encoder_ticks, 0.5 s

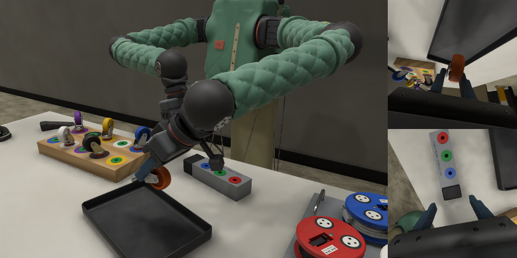R joints 85 -2 -87 73 -93 73 -11, 799 351 93, 3 31 -95, 100 -9 0, 78. L joints 93 46 -102 56 136 -67 98, 1021 446 120, 20 -62 -76, 97 20 9, 32. Torso joints 609. Camera 1358 890 428, -68 -63 -37, -68 74 -1
3017,2028,1054,2874,992,2878,1922,78,3104,2575,887,2681,3596,1288,3160,32,609

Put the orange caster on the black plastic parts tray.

3052,2116,1083,2974,1024,2919,1935,78,3042,2542,929,2606,3654,1278,3160,22,609
